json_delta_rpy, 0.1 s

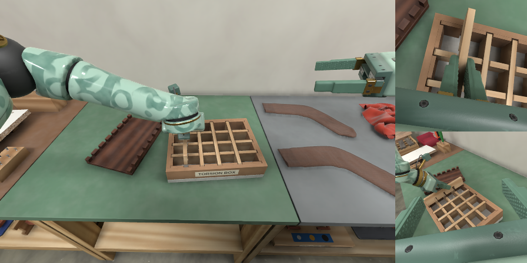R 581 -185 854, 28 93 -24, 96 -29 -1, 110. L 574 138 648, 63 17 -76, 26 -97 0, 10. Base. Head 11 43. Camera 174 16 1017, 72 14 -68, 19 -98 0

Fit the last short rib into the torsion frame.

{"left": {"position": {"x": -0.5, "y": 0.4, "z": -2.7}, "grip": 0.00}}
